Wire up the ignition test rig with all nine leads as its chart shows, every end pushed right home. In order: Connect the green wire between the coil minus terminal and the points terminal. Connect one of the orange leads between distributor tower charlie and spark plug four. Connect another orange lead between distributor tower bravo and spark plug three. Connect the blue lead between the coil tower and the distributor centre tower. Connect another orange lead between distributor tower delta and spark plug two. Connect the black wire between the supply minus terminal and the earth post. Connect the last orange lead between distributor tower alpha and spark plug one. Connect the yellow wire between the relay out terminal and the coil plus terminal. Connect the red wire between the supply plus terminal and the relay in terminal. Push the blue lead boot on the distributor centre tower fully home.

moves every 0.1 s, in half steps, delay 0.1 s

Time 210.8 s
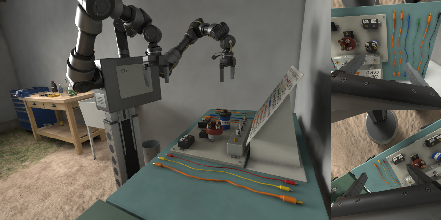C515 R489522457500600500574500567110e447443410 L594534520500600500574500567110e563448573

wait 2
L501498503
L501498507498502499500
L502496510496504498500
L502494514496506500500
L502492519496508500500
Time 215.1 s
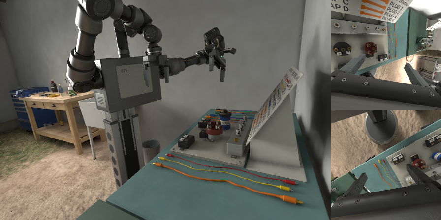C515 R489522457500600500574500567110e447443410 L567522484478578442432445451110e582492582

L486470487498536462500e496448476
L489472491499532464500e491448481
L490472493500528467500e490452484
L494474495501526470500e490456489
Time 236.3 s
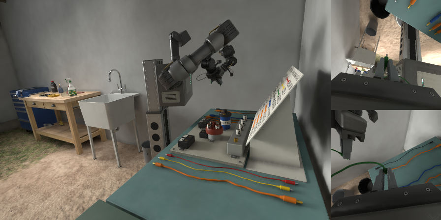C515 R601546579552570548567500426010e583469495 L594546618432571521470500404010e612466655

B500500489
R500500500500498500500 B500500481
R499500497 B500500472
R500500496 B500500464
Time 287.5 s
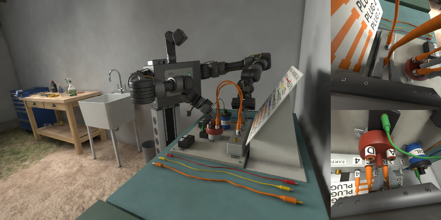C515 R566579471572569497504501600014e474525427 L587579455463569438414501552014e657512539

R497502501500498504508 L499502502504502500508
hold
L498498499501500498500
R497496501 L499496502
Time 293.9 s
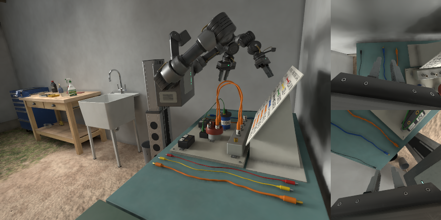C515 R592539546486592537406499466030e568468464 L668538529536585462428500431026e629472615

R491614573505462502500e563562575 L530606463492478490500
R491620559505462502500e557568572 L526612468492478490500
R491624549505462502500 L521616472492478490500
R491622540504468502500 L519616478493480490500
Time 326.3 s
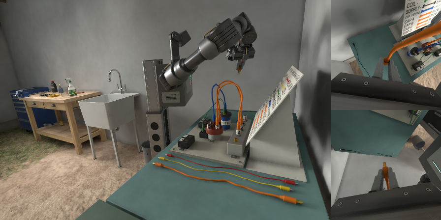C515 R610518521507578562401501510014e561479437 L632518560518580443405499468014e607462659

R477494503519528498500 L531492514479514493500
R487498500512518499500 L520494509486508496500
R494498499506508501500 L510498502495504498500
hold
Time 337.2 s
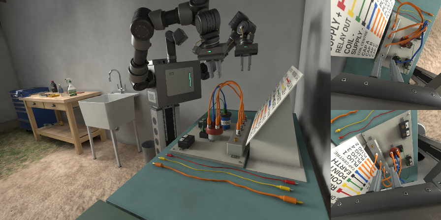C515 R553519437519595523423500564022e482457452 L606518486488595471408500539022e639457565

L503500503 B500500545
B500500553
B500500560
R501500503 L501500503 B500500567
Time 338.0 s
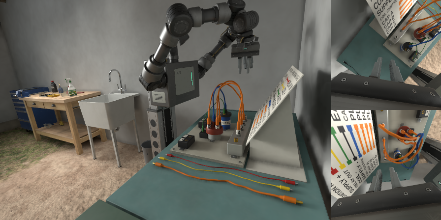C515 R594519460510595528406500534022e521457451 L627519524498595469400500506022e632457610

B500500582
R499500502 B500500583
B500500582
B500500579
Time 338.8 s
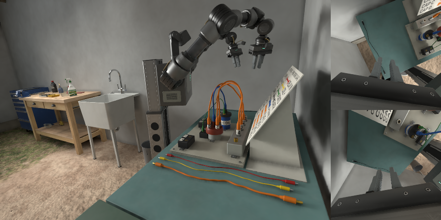C515 R632519512496595529401500488022e572457470 L633519584513595471408500460022e598457662

R499500497 B500500552
B500500543
R499500497 L499498497 B500500534
L500498496 B500500525
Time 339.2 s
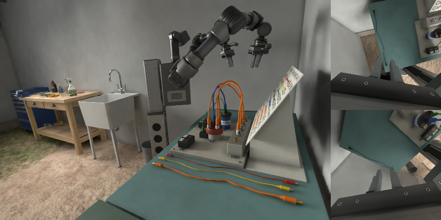C515 R639519532492596528404500472022e586457481 L629519604517595473416500446022e582457675

R500498496 B500500515
R500498496 L502500496 B500500507
hold
hold
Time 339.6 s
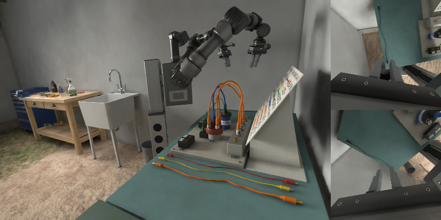C515 R641519539490595528406500467022e591457486 L627518610518595475419500441022e577457679

hold
hold
R511506490489486495507 L497500503506496505500
R525512479476472489500 L493502506513492510500
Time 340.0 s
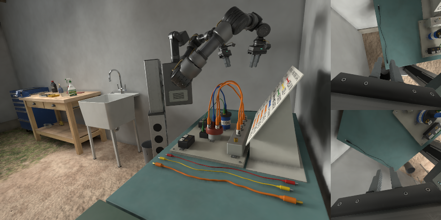C515 R641519539490596528406500467022e591457486 L627518609518595475419500441022e577457679

R538518474470464484500 L491504505518490515500
R547522475467462481500 L490508507519488515500
R558534478466458478500 L490516502523488517500e508470435
R570544486468458474500e519524564 L489524499522486519500e507470431
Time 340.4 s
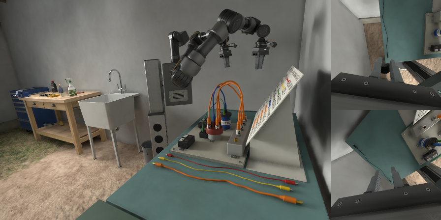C515 R649523534497600505417501444029e589454501 L625520611509599488424499435022e579453670

R579558496470460473500e534542546 L488540497522486519500e518486436
R583568505473460472500e542552534 L486554496522486519500
R588580518474460471500e545562527 L486574496521486521500
R591584528478462470500e547570522 L486586496519486522500
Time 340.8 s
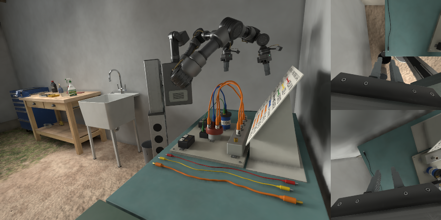C515 R665535533517598487437500422029e595461512 L622529610496600504431500428022e583450657

R586590539481462469500e548578520 L484596497517488521500
R581590544483464470500e546586514 L484602497518488519500
R577594548487468470500e544592514 L482610496516488518500
R571596548489470471500e537588515 L485614495516488518500
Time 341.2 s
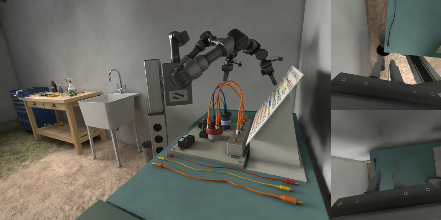C515 R682553541539590482459500409029e605477517 L619549609481597516437500422022e595458648

R565600545491472472500e533592510 L484620497513488519500
R557598544494474475500e528592506 L484620497512490517500
R544594538497478479500e525592498 L483614499509490513500
R535588529497482483500e520594494 L482604501508492510500
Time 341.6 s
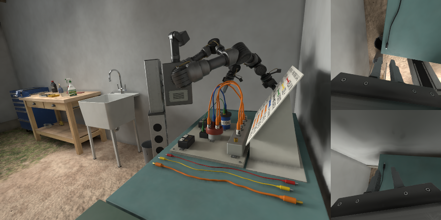C515 R695573550557581486477500403029e611496520 L616573609467592523444500417022e608475640

R525578518499490488500e516586494 L480588506506496507500e532578497
R518566508499494493500 L479568508503498503500
R514550504 L478546510
R508538501 L478530510
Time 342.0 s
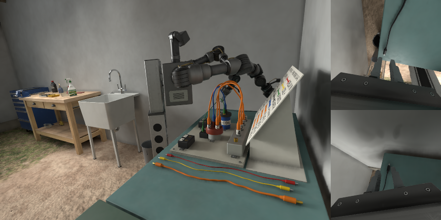C515 R700588553563577489484499401029e614512520 L612590610462589525446500416022e615490638

R505522498501500498500 L483516508
R503514497 L489508504
R503508499 L495504502
L497502501
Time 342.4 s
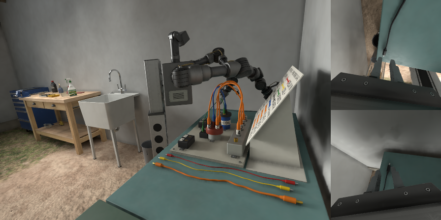C515 R701593553564576490484500401029e615517521 L609594611462589524447500415022e616494640

hold
hold
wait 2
R511518496500500496500 L493516510510500518500
R521534492500498491500 L487532518520500533500
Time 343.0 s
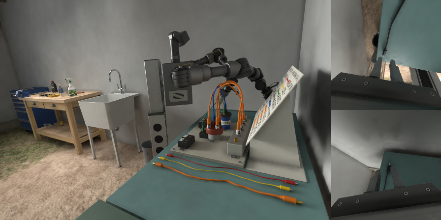C515 R701593553564576490484500401029e615518521 L609594611462589524447500416022e616494641

R526548490499498488500e500552496 L487542518525500538500
R525544489498498490500 L492538514521502531500
R511540494 L492534507513502519500
R503528499500500496500 L494528504
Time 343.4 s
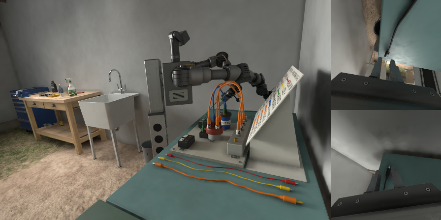C515 R706601551569572490485500401029e614527521 L607601615443574536446500416022e619505626

R499522502e498524495 L496522505502500501500
R500514500501500498471e501520494 L499516502500500500478
R500508500500500500500
hold
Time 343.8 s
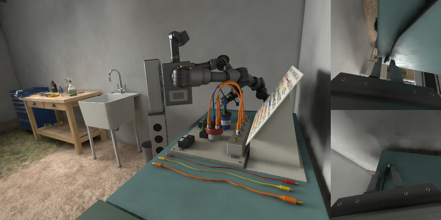C515 R706606552570571490485500401029e614532522 L606606615440571538446500416022e620510623

hold
hold
hold
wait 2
R487470500502500510500 L504464495494500493500
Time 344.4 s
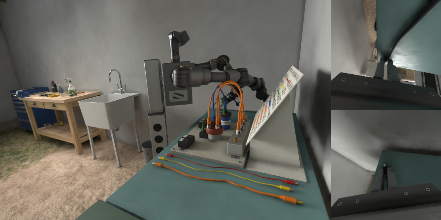C515 R706606551570570490485500401010e614532522 L606606615440571538446500416010e620510623

R469436501503502521500 L509422489490500484500
R452406500506506531500 L515394482485500475500
R433404498508508541500 L513390477482500472500
R418402498509510548500 L518388471477502468500e461390566
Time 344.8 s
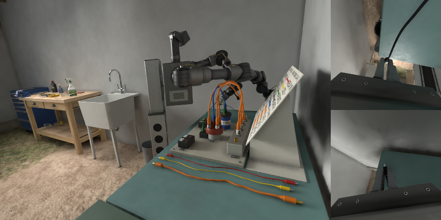C515 R701596552561579490484500401010e615522519 L608594613448578534446500416010e618498630

R408406500512512551500 L519392467475502464500e453396564
R402408504512512551500e483414527 L519398463475502464500
R397406504514514552500e477410531 L521398459475500464500
R396404507514516552500e470414537 L518398455475500464500
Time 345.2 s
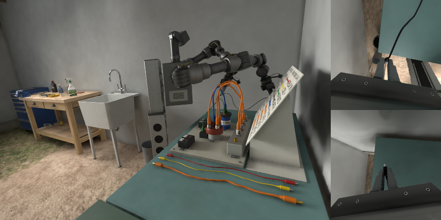C515 R683577551531595494477501403010e613505520 L612571606470593520445500417010e609476644

R397402510516516551500e467418533 L519396449474502462500
R399400513517518550500e464420532 L518396442474502462500
R403398515520522549500e463422523 L516396437474502462500
R410396523520524549500e463426514 L513400427473502463500
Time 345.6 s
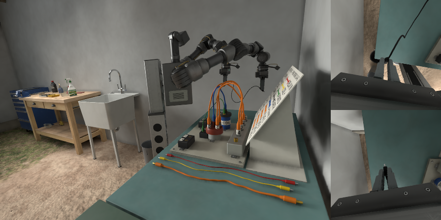C515 R663558553497600502466501406010e607488526 L616550596497600502444500417010e598463652

R421396528522526548500e468434498 L511402417471502463500
R437398533525530547500e477448483 L510408406472502461500
R456402539527534543500e490468469 L507418398472502461500
R480412544527536537500e503490469 L505434388473502463500
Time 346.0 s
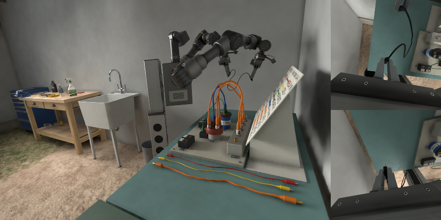C515 R647537559468593520449501414010e601475526 L618530580524596483443500418010e589453652

R504422548525542531500e512510473 L502450380474502466500
R529438553524546524500e519526482 L500466379477504468500
R547456552522548519500e523536488 L498480385480504471500
R555470547518548515500e521536492 L496488397482502476500
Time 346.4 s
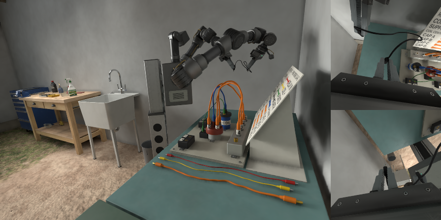C515 R647521569458579545427500432010e603475521 L619519557545583467441500419010e586448640

R555484538511544509500e516530494 L496494417484502482500
R543492526507534503500e510518493 L497498444490502489500
R530496516504522500500e506510496 L497498468494500493500
R516496509503512499500e503504497 L498498486497500497500
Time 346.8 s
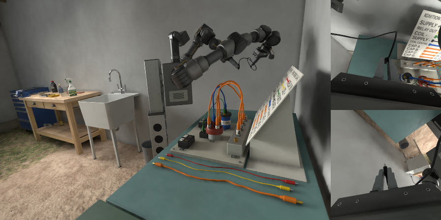C515 R657517577469571563410499456010e606481520 L618517539555572458440500420010e585447626

hold
R502500501
hold
R500500500
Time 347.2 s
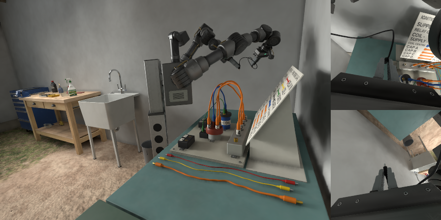C515 R659517578472571565408500461010e606482520 L618517537556571458440500420010e585447624

hold
L500500500
R497498501 L499500502
hold
hold
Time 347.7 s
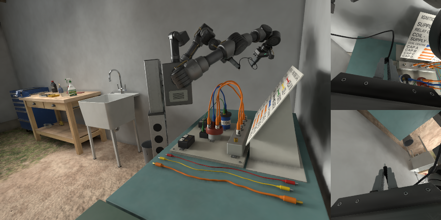C515 R659517578472571565408500461010e606482520 L618517537556571458440500420010e585447624

hold
B500500499
B500500493
B500500484
L501500498 B500500475
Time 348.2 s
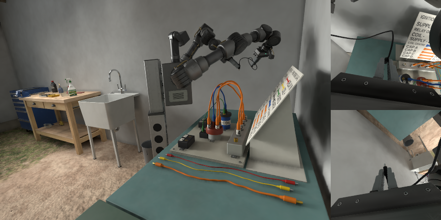C515 R659517576473571565408500462010e606482519 L618517536556571457439500421010e585447624

L500500496 B500500467
R500498496 B500500458
B500500451
B500500445
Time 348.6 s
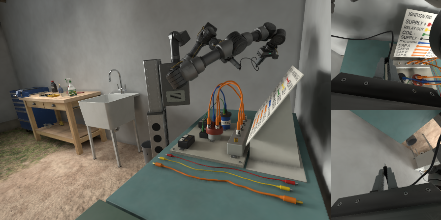C515 R659517559480571568404500472010e601482510 L614517524551571451431500428010e591447616

B500500439
R499500497 L498500499 B500500433
R499500497 B500500428
R499500497500502500500 B500500424
